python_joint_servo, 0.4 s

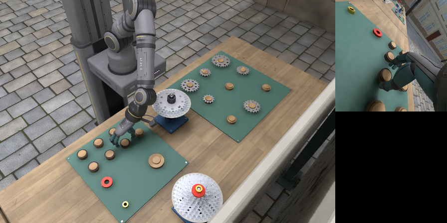R joints -8 35 -37 110 -28 38 104, 396 -263 30, 0 -1 -100, -26 -97 1, 51, tips 12 7 104, 18 71 105, 3 71 105. Torso joints 503. Base. Camera 915 -550 892, -45 46 -77, 70 71 1
arm.servo_j([-0.147, 0.611, -0.654, 1.925, -0.484, 0.669, 1.812])
arm.gripper.move(0.051)
arm.move_thumb(0.012, 0.007, 0.104)
arm.move_index(0.018, 0.071, 0.105)
arm.move_middle(0.003, 0.071, 0.105)
torso.move(0.503)
base.move(0.000, 0.000, 0.000)

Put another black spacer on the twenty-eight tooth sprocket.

arm.servo_j([-0.143, 0.639, -0.649, 1.926, -0.479, 0.645, 1.826])
arm.move_thumb(0.013, 0.007, 0.104)
